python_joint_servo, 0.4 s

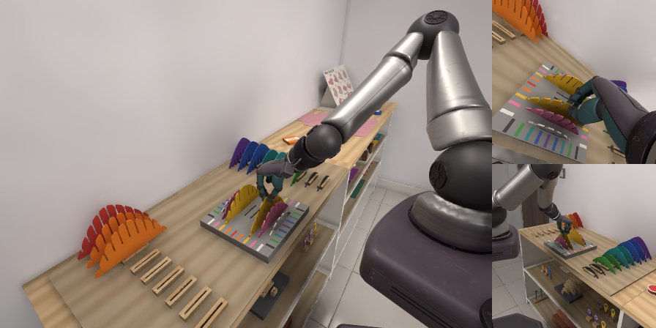R joints 48 55 76 137 -127 49 99, 433 125 112, 10 4 -99, 96 25 11, 0, tips 15 40 123, 23 52 125, 6 53 125, -10 43 56, -22 42 51. Torso joints 662. Base. Camera 14 503 524, 71 -52 -48, -61 -79 -5
arm.servo_j([0.841, 0.960, 1.333, 2.390, -2.214, 0.856, 1.736])
arm.gripper.move(0.000)
arm.move_thumb(0.015, 0.040, 0.123)
arm.move_index(0.023, 0.052, 0.125)
arm.move_middle(0.006, 0.053, 0.125)
arm.move_ring(-0.010, 0.043, 0.056)
arm.move_little(-0.022, 0.042, 0.051)
torso.move(0.662)
base.move(0.000, 0.000, 0.000)

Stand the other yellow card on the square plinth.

arm.servo_j([0.863, 0.923, 1.372, 2.389, -2.157, 0.835, 1.711])
arm.gripper.move(0.007)
arm.move_thumb(0.015, 0.034, 0.124)
arm.move_index(0.024, 0.060, 0.126)
arm.move_middle(0.006, 0.059, 0.125)
arm.move_ring(-0.010, 0.044, 0.056)
arm.move_little(-0.021, 0.041, 0.052)
